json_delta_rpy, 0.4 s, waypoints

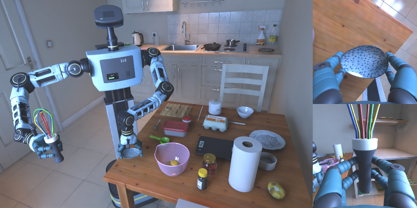R 519 -370 282, 77 64 0, 64 -77 0, 21, tips 19 -19 130, 19 19 130, -19 19 130, -19 -19 130. L 444 -52 79, -1 1 -100, -26 -97 0, 90, tips 19 51 131, 19 -55 132, -19 -51 131, -19 54 131. Base. Camera 1282 -173 788, -84 29 -45, 35 93 -7

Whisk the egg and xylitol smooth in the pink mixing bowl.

{"right": {"position": {"x": -0.5, "y": -0.2, "z": 0.3}, "grip": 0.06, "thumb": {"thumb_x": 0.1, "thumb_y": 28.0, "thumb_z": -14.0}, "index": {"index_x": 0.5, "index_y": -43.8, "index_z": -33.4}, "middle": {"middle_x": 0.5, "middle_y": -43.9, "middle_z": -32.4}, "ring": {"ring_x": 0.0, "ring_y": 43.1, "ring_z": -30.1}}, "left": {"position": {"x": -0.1, "y": 0.7, "z": -59.3}, "rotation": {"roll": -0.4, "pitch": -0.5, "yaw": 0.0}, "grip": 0.68, "thumb": {"thumb_x": 0.1, "thumb_y": -10.1, "thumb_z": 0.9}, "index": {"index_x": 0.0, "index_y": 17.9, "index_z": 1.9}, "middle": {"middle_x": 0.5, "middle_y": 17.3, "middle_z": 0.9}, "ring": {"ring_x": 1.0, "ring_y": -16.9, "ring_z": 1.2}}, "base": {"forward": -0.1, "left": 0.1, "turn_left": 0.0}}
